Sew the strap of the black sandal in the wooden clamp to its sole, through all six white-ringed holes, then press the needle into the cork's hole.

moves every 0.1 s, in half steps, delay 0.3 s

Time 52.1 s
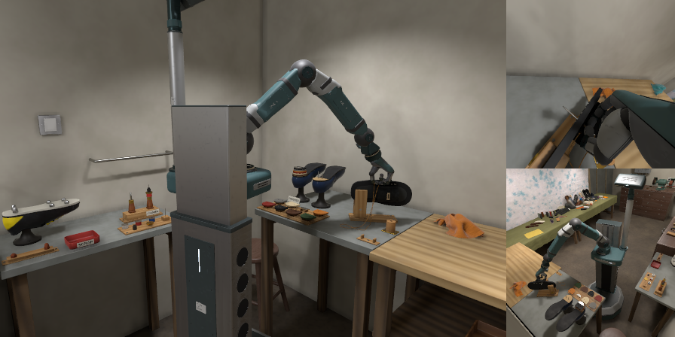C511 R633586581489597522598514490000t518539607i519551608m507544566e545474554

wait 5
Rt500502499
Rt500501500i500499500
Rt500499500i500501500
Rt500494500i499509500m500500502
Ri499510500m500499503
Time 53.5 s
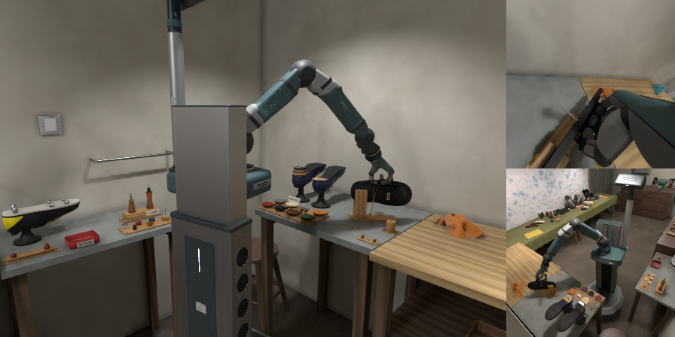C511 R633586581489597522598514490004t518533607i518560608m507543570e545474554

R500482500
R500466500m500500501
R500460504501500503500
R502464511498500506500
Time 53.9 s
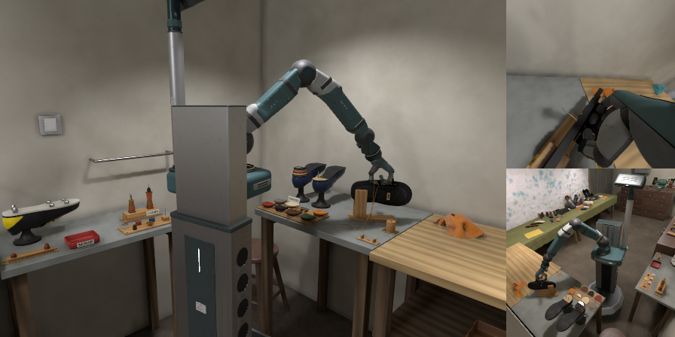C511 R633585581489597522598514490005t518532607i518561608m507543573e545474554

R505478525499496513500
R508492539496494521500
R512500548495494526500
R513502551494494525500
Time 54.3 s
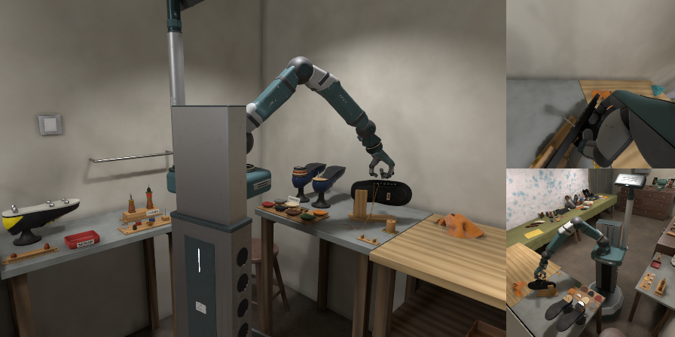C511 R634578583484596522598518490005t518532607i518561608m507544574e543472554

R508510539494496520500
R503520525497496512500
R502534511498498506500
R502540504
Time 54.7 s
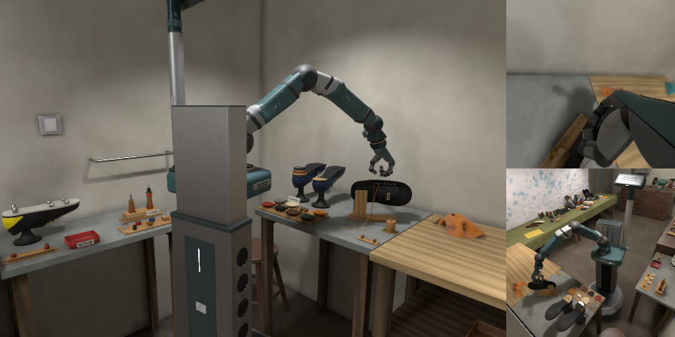C511 R635579592468593517594534493005t518532607i518561608m507544574e549480559

R499538497
R498526496
R498512496
hold
